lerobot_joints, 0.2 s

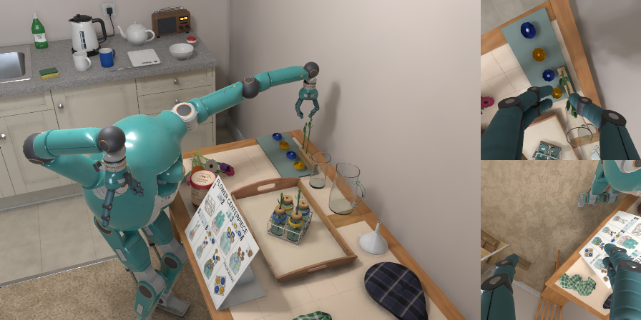R joints 50 146 -12 93 -36 108 96, 282 -428 506, 0 0 -100, 0 100 0, 126, tips 0 -75 146, 12 74 147, -12 74 147. L joints 100 87 -79 23 -81 98 -18, 442 717 262, 1 0 -100, 92 38 0, 24, tips 0 21 146, 12 -20 147, -12 -20 147. Torso joints 430. Base. Camera 1044 -1218 1454, -35 72 -59, 89 46 2
{"right_j1.pos": 50.3, "right_j2.pos": 146.4, "right_j3.pos": -12.5, "right_j4.pos": 93.4, "right_j5.pos": -36.4, "right_j6.pos": 108.2, "right_j7.pos": 95.9, "right_grip.pos": 100, "right_thumb_x.pos": 0.0, "right_thumb_y.pos": -74.9, "right_thumb_z.pos": 145.6, "right_index_x.pos": 11.5, "right_index_y.pos": 73.6, "right_index_z.pos": 146.7, "right_middle_x.pos": -11.5, "right_middle_y.pos": 73.6, "right_middle_z.pos": 146.7, "left_j1.pos": 99.9, "left_j2.pos": 86.8, "left_j3.pos": -79.1, "left_j4.pos": 23.1, "left_j5.pos": -80.6, "left_j6.pos": 98.3, "left_j7.pos": -17.6, "left_grip.pos": 19, "left_thumb_x.pos": 0.0, "left_thumb_y.pos": 21.0, "left_thumb_z.pos": 145.7, "left_index_x.pos": 11.5, "left_index_y.pos": -19.5, "left_index_z.pos": 146.6, "left_middle_x.pos": -11.5, "left_middle_y.pos": -20.1, "left_middle_z.pos": 146.9, "t1.pos": 430.2, "forward.pos": 0.0, "left.pos": 0.0, "turn_left.pos": 0.0}

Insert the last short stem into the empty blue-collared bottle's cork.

{"right_j1.pos": 50.3, "right_j2.pos": 146.5, "right_j3.pos": -12.5, "right_j4.pos": 93.4, "right_j5.pos": -36.4, "right_j6.pos": 108.2, "right_j7.pos": 95.9, "right_grip.pos": 100, "right_thumb_x.pos": 0.0, "right_thumb_y.pos": -74.9, "right_thumb_z.pos": 145.6, "right_index_x.pos": 11.5, "right_index_y.pos": 73.6, "right_index_z.pos": 146.8, "right_middle_x.pos": -11.5, "right_middle_y.pos": 73.6, "right_middle_z.pos": 146.8, "left_j1.pos": 99.9, "left_j2.pos": 86.9, "left_j3.pos": -79.1, "left_j4.pos": 23.3, "left_j5.pos": -80.6, "left_j6.pos": 98.3, "left_j7.pos": -17.5, "left_grip.pos": 19, "left_thumb_x.pos": 0.0, "left_thumb_y.pos": 21.2, "left_thumb_z.pos": 145.7, "left_index_x.pos": 11.5, "left_index_y.pos": -19.4, "left_index_z.pos": 146.7, "left_middle_x.pos": -11.5, "left_middle_y.pos": -20.2, "left_middle_z.pos": 146.9, "t1.pos": 430.2, "forward.pos": 0.0, "left.pos": 0.0, "turn_left.pos": 0.0}
